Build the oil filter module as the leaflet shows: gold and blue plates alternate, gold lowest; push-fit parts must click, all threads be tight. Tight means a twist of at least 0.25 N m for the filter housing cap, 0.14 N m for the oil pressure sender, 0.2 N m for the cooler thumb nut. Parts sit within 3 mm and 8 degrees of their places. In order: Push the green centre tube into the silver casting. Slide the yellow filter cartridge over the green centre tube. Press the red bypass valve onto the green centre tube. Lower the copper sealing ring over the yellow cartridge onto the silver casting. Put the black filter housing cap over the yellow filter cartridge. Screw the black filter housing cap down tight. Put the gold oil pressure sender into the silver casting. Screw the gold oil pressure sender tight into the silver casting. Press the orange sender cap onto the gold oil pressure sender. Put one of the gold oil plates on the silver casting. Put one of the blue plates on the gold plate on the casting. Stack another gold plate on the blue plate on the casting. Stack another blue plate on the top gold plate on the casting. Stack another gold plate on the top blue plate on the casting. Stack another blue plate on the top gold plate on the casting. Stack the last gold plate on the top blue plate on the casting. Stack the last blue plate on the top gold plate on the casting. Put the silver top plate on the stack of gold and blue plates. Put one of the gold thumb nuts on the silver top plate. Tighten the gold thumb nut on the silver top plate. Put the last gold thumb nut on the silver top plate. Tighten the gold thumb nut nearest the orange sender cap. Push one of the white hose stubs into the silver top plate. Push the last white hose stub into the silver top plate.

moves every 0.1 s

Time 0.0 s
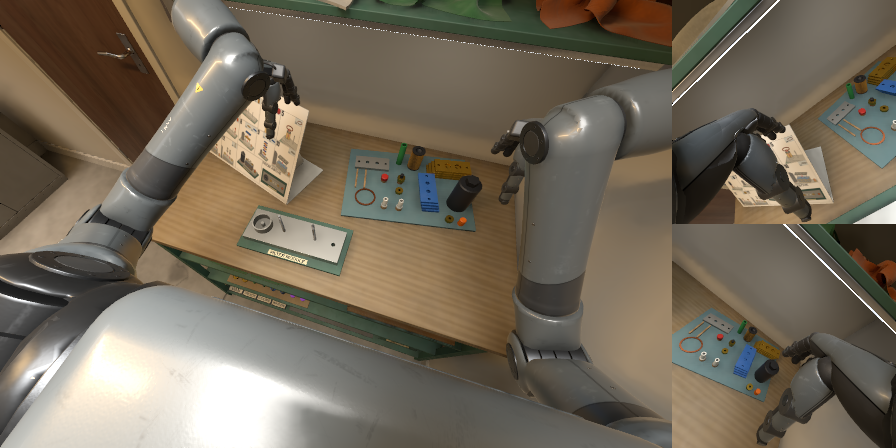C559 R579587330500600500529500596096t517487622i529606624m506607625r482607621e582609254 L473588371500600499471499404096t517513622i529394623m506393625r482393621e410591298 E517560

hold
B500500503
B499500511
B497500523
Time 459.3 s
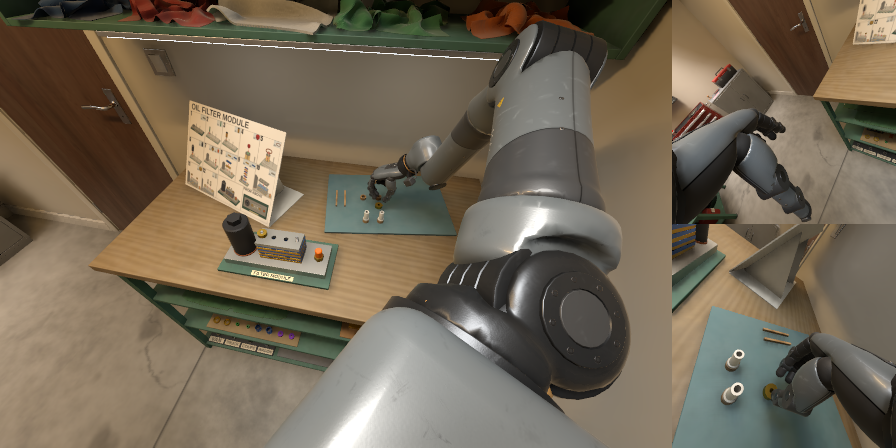C548 R539639407500600500418500557017t517531623i525564624m506564624r487540567e564526336 L365592263501600500574499433096t517513622i529394623m506393625r482393621e404595175 E452548

R501498503501500500500t500502500i500499500m500499500r500500499
R501496506503501500500t501508498i500495499m500496499r500500498
R502495510506502500500t499489504i500504502m500504503r500500502
R502493513508503499500m500503502
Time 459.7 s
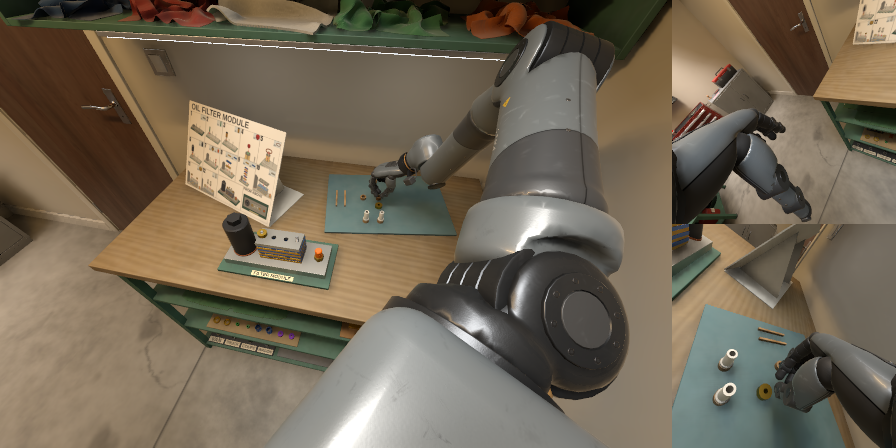C548 R539638410500600505419497558004t518539621i525559624m506560623r487540565e566527335 L365592263501600500574499433096t517513622i529394623m506393625r482393621e404595175 E452548

R503491515509504499500e525507490
R503490516510504499500m500501500e528511488
R503489517510504498500
R500490516509505498500
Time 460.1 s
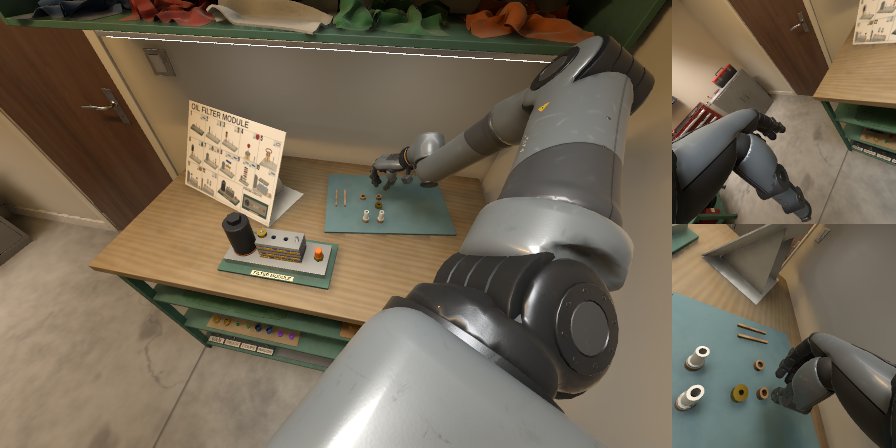C548 R540633418503598518422490562015t517531624i525562625m506563625r487540567e577530331 L365592263501600500574499433096t517513622i529394623m506393625r482393621e404595175 E452548

R499491515508506498500
R497492512507505498500
R493493508505504498500e525542485
R489494504503503497500e522549485
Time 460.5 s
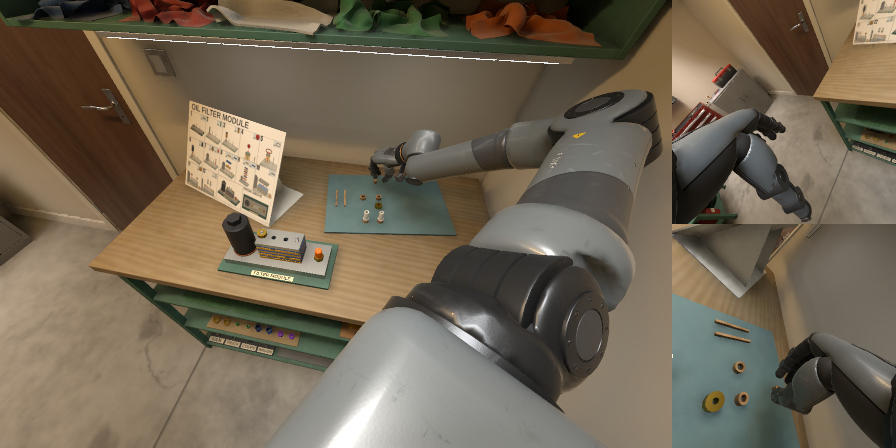C548 R539630423508596528427486567015t517531624i525562625m506563624r487540567e588544324 L365592263501600500574499433096t517513622i529394623m506393625r482393621e404595175 E452548

R484494501e513551487
R480494499499500498500e504555490
R476495494496497499500e496556493
R471495490495494499500e488555495
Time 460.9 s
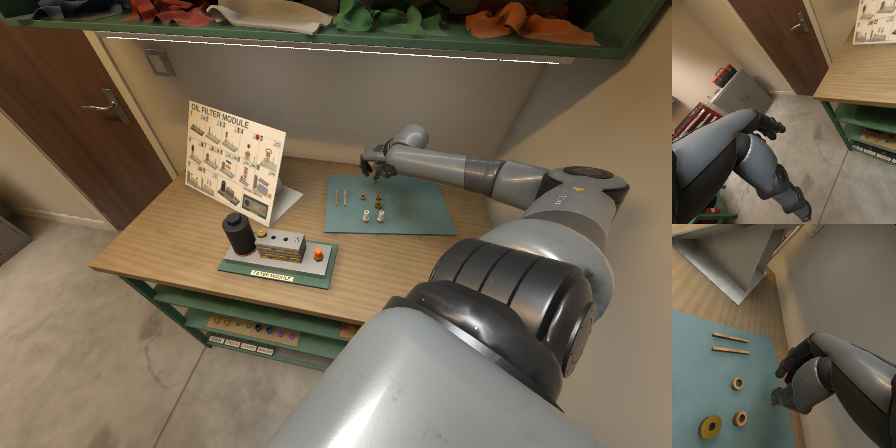C548 R531628423510596526427489567015t517531624i525562625m506563624r487540567e591567320 L365592263501600500574499433096t517513622i529394623m506393625r482393621e404595175 E452548

R469495487494492500500e480554497
R475491491494491500500e472550500
R489487498494492499500e467543504
R499488501493493498500e464535506
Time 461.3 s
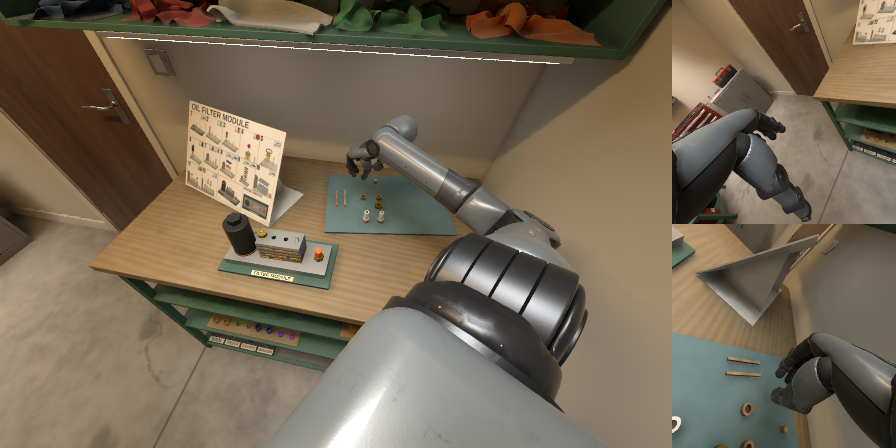C548 R521624419507598519419495558015t517531624i525562625m506563624r487540567e580588320 L365592263501600500574499433096t517513622i529394623m506393625r482393621e404595175 E452548

R501493498492492499500e463529507
R498498494492491501500e464523507
R495501491492490502500e467518506
R493502489493490502500e470513505
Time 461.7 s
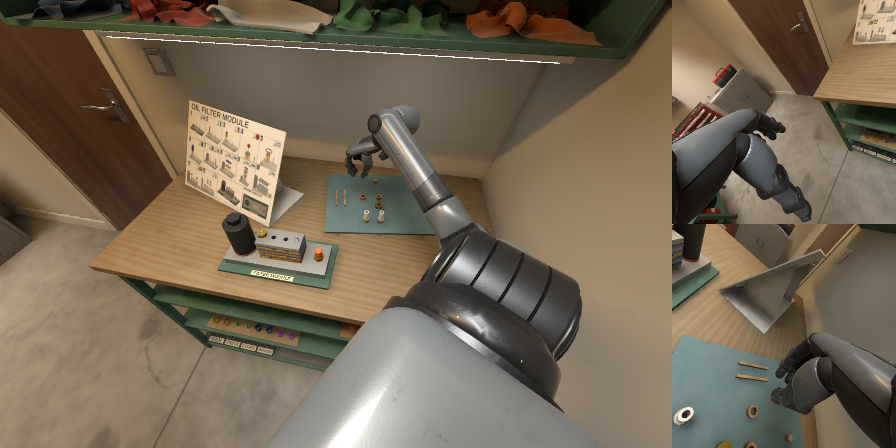C548 R520623416504600508412500547015t517531624i525562625m506563624r487540567e564599322 L365592263501600500574499433096t517513622i529394623m506393625r482393621e404595175 E452548

R492503489494490502500e474510504
R493503491495492502500e479507504
R495502493496494502500e486504503
R497501496e492502502
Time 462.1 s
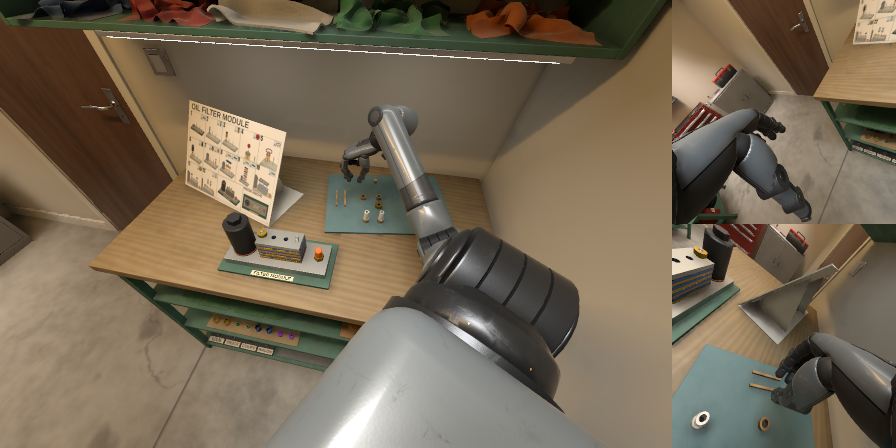C548 R517624412500600501407500536015t517531624i525562625m506563624r487540567e555603323 L365592263501600500574499433096t517513622i529394623m506393625r482393621e404595175 E452548

hold
hold
R501500500t500501500
R506502499500502500500t500495500i501505500m500505500
